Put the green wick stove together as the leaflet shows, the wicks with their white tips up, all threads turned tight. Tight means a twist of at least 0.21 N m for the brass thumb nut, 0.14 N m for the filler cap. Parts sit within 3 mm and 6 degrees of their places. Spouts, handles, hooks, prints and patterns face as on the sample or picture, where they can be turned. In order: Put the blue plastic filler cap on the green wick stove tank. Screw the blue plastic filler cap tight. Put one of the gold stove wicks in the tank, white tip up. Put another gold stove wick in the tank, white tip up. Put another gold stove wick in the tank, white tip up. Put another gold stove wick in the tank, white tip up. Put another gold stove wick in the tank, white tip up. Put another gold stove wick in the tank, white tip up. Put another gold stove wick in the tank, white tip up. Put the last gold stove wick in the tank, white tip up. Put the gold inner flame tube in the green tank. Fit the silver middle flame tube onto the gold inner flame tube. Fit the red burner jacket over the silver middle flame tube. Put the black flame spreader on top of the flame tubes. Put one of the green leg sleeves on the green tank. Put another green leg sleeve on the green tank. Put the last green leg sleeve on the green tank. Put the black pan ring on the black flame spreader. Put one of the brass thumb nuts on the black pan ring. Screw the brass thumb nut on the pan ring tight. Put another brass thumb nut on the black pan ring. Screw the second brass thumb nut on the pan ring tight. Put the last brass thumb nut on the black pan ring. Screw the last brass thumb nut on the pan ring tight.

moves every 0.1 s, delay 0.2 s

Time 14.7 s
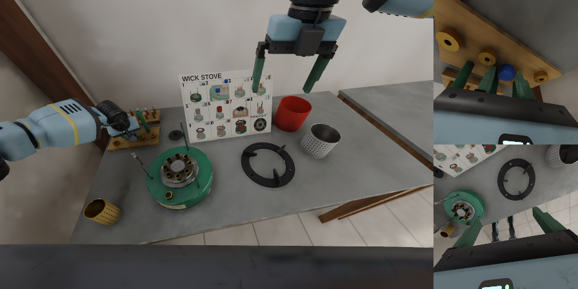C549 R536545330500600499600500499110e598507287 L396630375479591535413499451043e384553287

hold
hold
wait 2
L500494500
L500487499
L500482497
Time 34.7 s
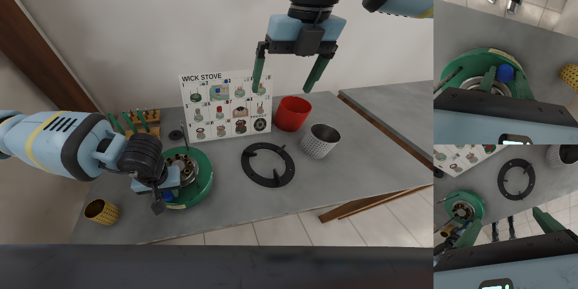C549 R536545330500600499600500499110e598507287 L460615296499600501403499476041e387538290

L500501500500452500500
L500500500501452500500
L500500500501455500500
L500500500500472500500e498501499
L500500500500490500500
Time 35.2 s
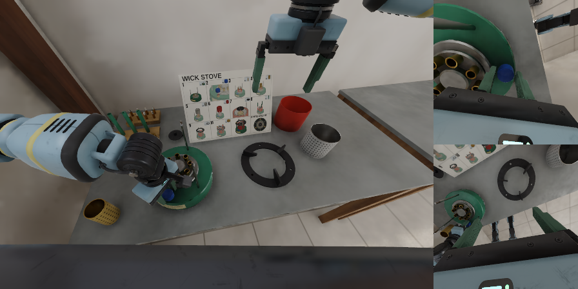C549 R536545330500600499600500499110e598507287 L460614296499600501459500409041e386541290

hold
hold
L500500501500503500485
L500500501500507500500
L500500500500523500500
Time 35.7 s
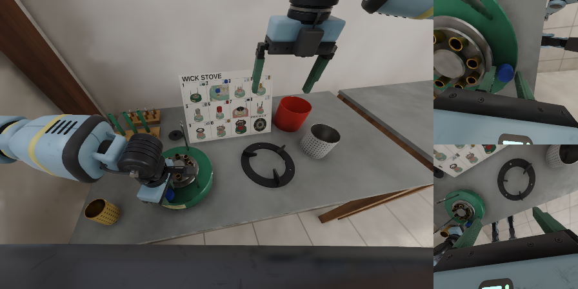C549 R536546331500600499600500499110e598508287 L460615296499600501483500401041e386542290

L500500500500540500500e501495501
L500500500499547500500
L500500500499548500490
L500500500499548500500e502494501
L500500499499548500500
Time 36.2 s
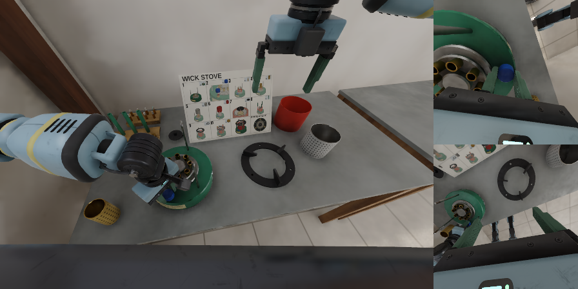C549 R536545330500600499600500499110e598508287 L460615296499600501437500423034e387540290

L500500499499548500500
L500500499499548500500e502495501
L500500499499548500500
L500500499499549500500
L500500499500548500500e503493501
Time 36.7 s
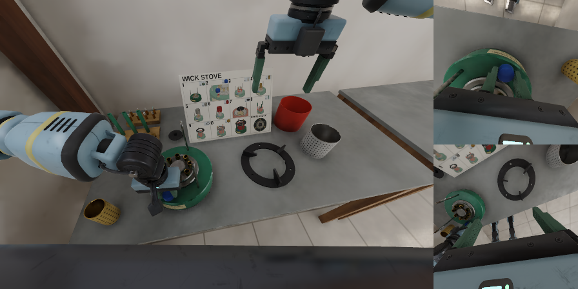C549 R536545330500600499600500499110e598507287 L460615296499600501400499502033e387537290

L499500499500548500500
L499500499499548501500
L499500500499544501500
L499500500499528500500
L499500500500510500500
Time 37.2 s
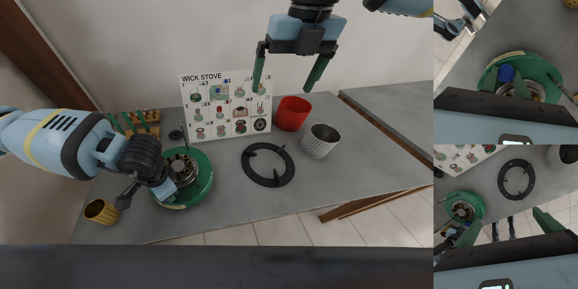C549 R536545330500600499600500499110e598507287 L460615296499600501441499580033e388535291

hold
hold
L499500500500498500510
L500500500500493500508
L500500500500476500500e500500500
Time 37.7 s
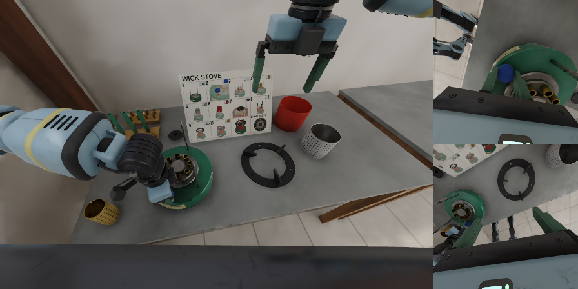C549 R536545330500600499600500499110e598507287 L460615296499600501462499593033e388535291

L500500500500460500500
L500500500500453500500
L500500501500452500500e500502500
L500500501501452500500
L500500500501452500500
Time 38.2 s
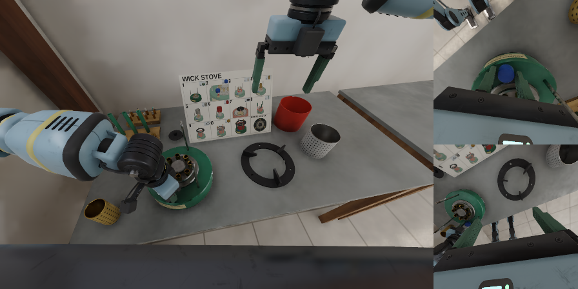C549 R536545331500600499600500499110e598508287 L461615296499600500416499554041e388536291

L500500499500452500500
L499500500500452500500
L500500500500452500500e498503499
L500500500501452500500
L500500500501452500500
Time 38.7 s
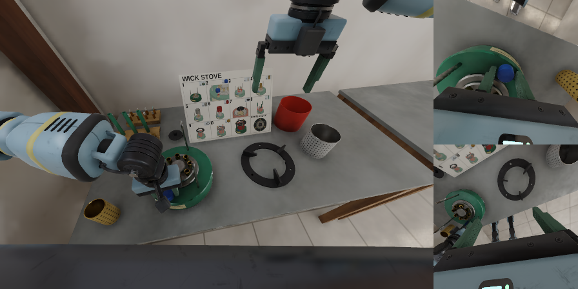C549 R536545330500600499600500499110e598507287 L460615296499600501405499467041e387539290

L500501500500452500500e499504500
L500500500500452500500
L500500500500455500500
L500500500500472500500
hold
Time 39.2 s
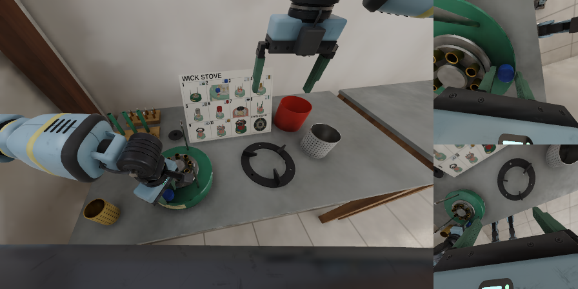C549 R536545330500600499600500499110e598507287 L460614296499600501467500406041e386540290

hold
L500500500500500500500
hold
L500500500500500500485
L500500500500502500500
L501500500500507500500
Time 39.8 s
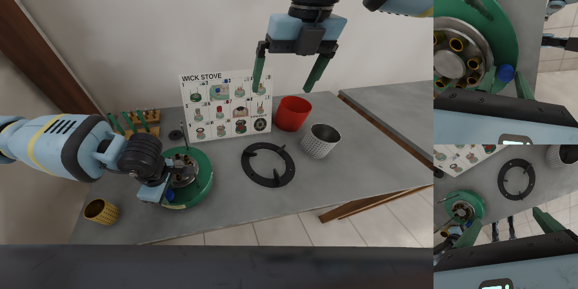C549 R536545330500600499600500499110e598507287 L460615296499600501483500401039e386542290

L501500500500523500500e502495501
L501500500500539500500
L501501500500547500490
L501501500500548500500e503495502
L501501500499548500500
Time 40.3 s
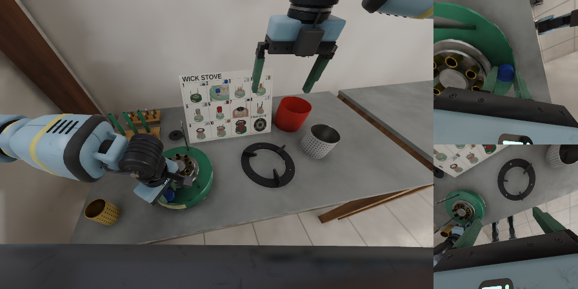C549 R536546331500600499600500499110e598508287 L461615296499600501444500417033e387541290

L501501500499548500500
L500500500499548500500e503494501
L500500500499548500500
L500500500499548500500
L500500500500548500500e503494501
